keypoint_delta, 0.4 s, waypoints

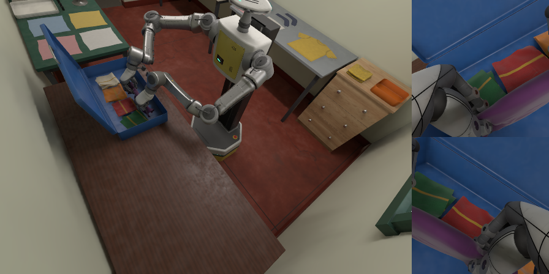R -351 915 891, 19 98 -1, -78 14 -61, 7, tips 16 33 135, 27 54 135, 7 59 137, -11 46 60. L -257 913 767, 3 98 18, 77 -14 62, 4, tips 16 -35 135, 27 -54 136, 7 -57 137, -11 -46 60. Base. Camera 1776, 12 84 53, 99 -14 0

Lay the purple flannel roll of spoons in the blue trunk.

R500517500497500497507499506t502517496i497493497m500491495r500500500 L500519499499499501506498507t501483495i497508498m499508496r500501501 B500500500
